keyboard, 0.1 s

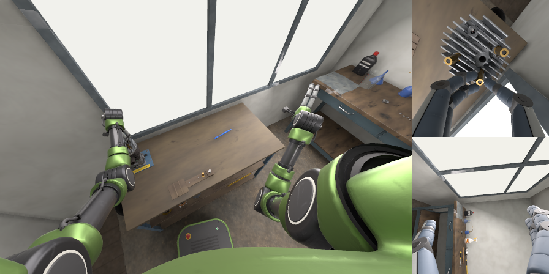R 488 493 560, 46 0 89, 0 -100 0, 126, tips 0 -87 139, 12 86 140, -12 85 140. L -505 752 520, 2 100 -2, -85 3 52, 9, tips 0 15 145, 12 -14 146, -12 -8 144. Base. Camera 1029, 0 82 57, 100 0 0

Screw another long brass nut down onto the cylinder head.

R> x1 L> s1 i1 q12 z15 middle 0 -1 0
